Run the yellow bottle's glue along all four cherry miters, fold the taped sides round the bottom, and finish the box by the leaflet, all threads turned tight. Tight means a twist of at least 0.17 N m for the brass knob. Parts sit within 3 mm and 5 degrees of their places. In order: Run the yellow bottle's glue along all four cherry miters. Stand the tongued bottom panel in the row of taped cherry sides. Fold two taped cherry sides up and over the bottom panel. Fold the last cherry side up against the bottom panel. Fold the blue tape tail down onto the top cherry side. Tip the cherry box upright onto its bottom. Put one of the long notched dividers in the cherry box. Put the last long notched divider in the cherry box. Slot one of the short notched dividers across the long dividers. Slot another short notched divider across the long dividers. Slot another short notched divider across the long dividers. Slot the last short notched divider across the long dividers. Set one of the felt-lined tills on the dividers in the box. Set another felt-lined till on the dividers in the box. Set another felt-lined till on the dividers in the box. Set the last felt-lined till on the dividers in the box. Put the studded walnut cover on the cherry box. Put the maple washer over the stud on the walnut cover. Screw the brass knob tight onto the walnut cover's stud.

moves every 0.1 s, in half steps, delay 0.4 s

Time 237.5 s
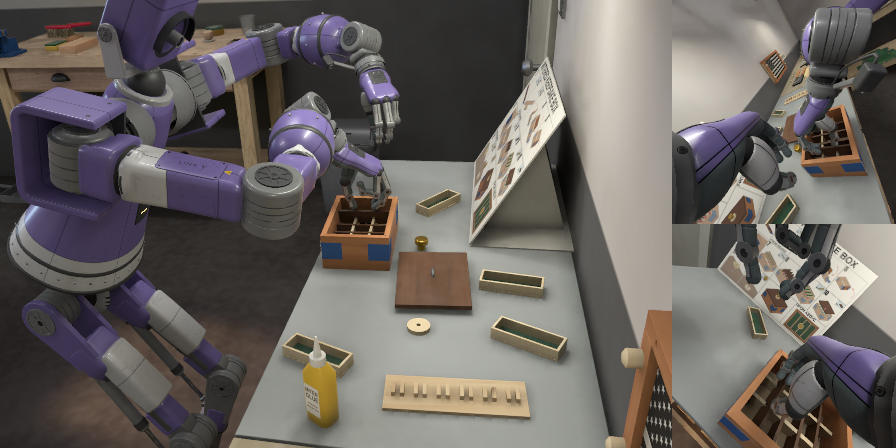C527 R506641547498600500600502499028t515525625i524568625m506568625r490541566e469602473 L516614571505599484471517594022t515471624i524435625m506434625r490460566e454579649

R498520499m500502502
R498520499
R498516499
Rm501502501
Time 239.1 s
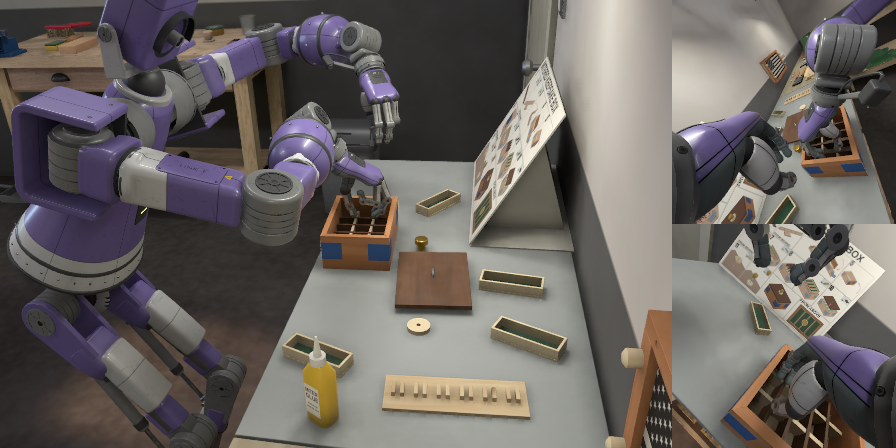C527 R506646547498600500600502499028t515526624i524568625m507568625r490541566e469605473 L516614571505598484470517594022t515471624i524435625m506434625r490460566e454579649

R500468500 L581578522510468503500t499504502i501499501m500499502r500501501
L578578520510468503500t500497500i500501500m500501500
R500500500 L562578516508476502500t501489496i499506498m500506498r500500498
L544570511504484500500t500502500i500500501m500501500r500499500
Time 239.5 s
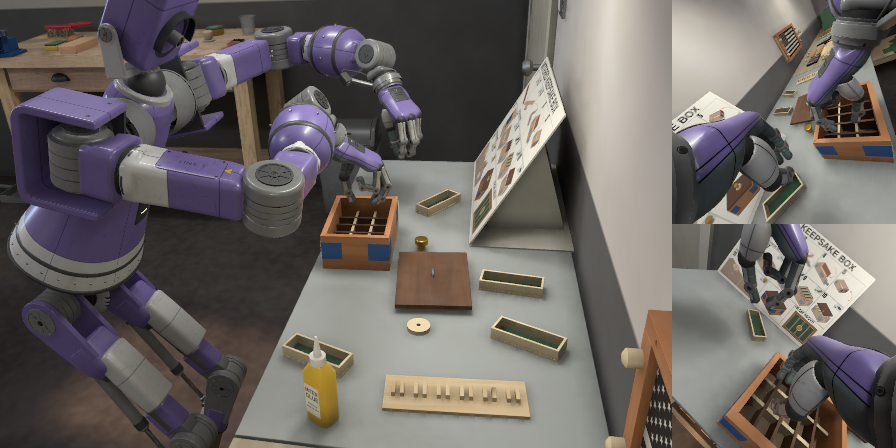C527 R506635547497600500600503499029t515525624i524569625m507570626r490541566e470600474 L532629575504599490451511586011t516465623i523439625m506439624r490459566e461581645

L520542506503490499500i500498501
L506516501t499509503r500500501
hold
hold
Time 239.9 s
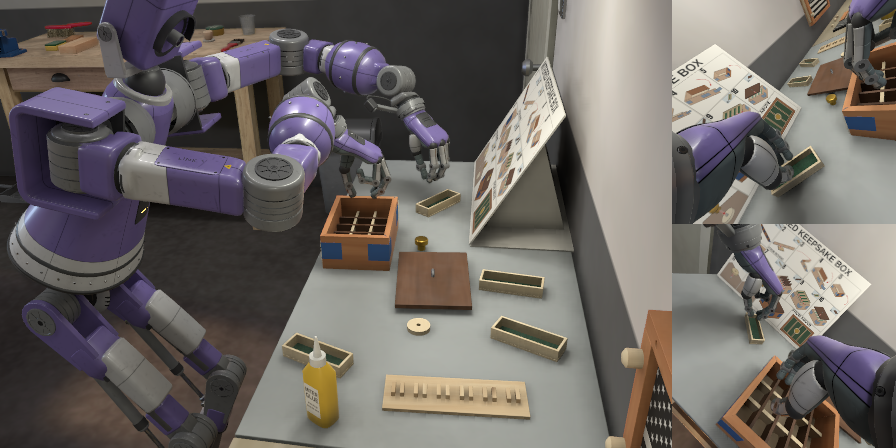C527 R506634547497600500600503499029t515526625i524569625m507569625r490541566e470599474 L544643579503600495437505578002t516459622i523442624m506442624r490460565e467582640

L499518502
L499536502500502500500
L500538500
L503530499e505502494
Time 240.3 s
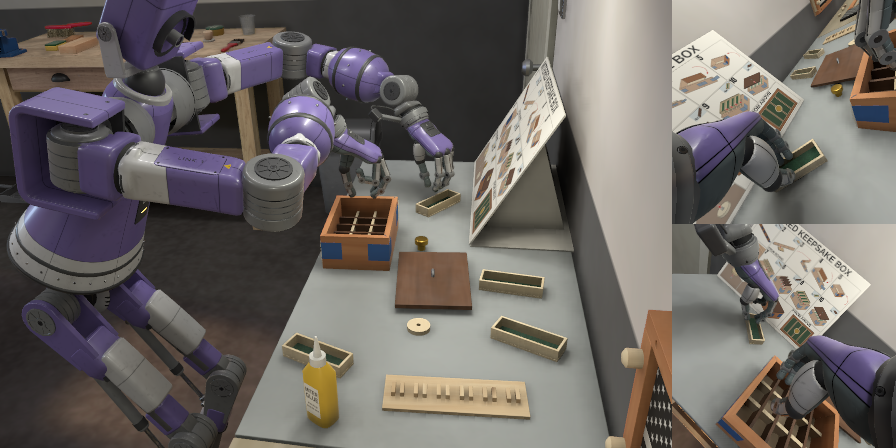C527 R506634547497600500600503499029t515526625i524569625m507569625r490541566e470599474 L546646579503600496435505576013t515467624i523439626m506439625r490460566e469584639

L500516500e501498498
hold
hold
Lt500497500i500503500m500502500
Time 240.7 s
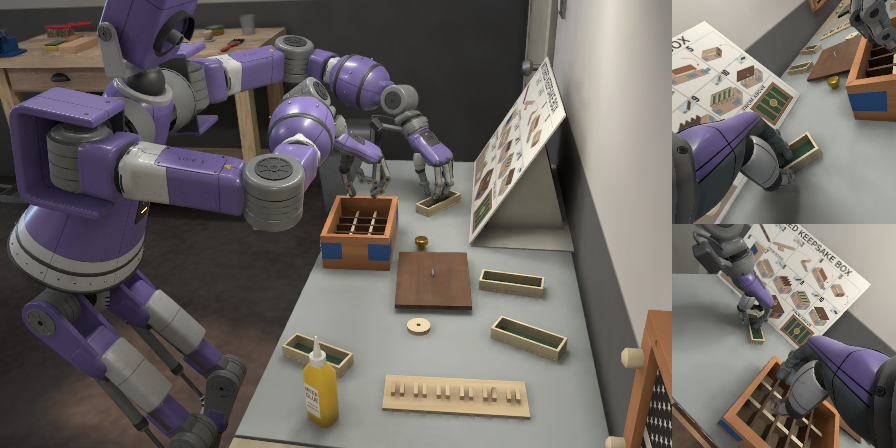C527 R506634547497600500600503499029t515526625i524569625m507569625r490541566e470599474 L546653579503600496435505576014t515467624i523439626m506439625r490460566e470586638

Lt500495500i500505500m500504500
Lt500495500i500506500m500504500
Lt500495500i500506500m500504500
Lt500496500i500506500m500504500
Lt500496500i500505499m500504500
